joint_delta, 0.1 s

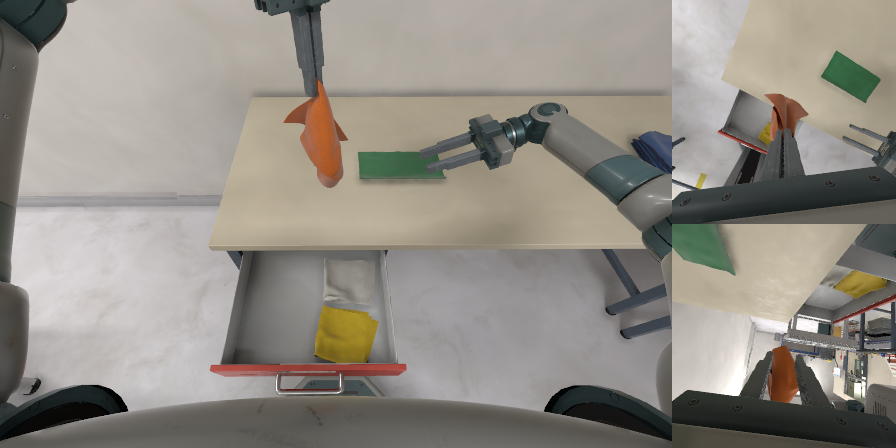R joints 58 48 -61 71 141 -78 -90, 641 -225 1041, -12 94 -32, -99 -12 0, 40. L joints 105 19 -82 86 109 -101 -73, 603 37 1246, -7 -5 -100, 60 -80 0, 3. Torso joints 794. Base. Head 0 55. Camera 129 -2 1508, 57 0 -82, 0 -100 0

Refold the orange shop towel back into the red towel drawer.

R465512526563538555513500 L495500502499497490394503 B500500500
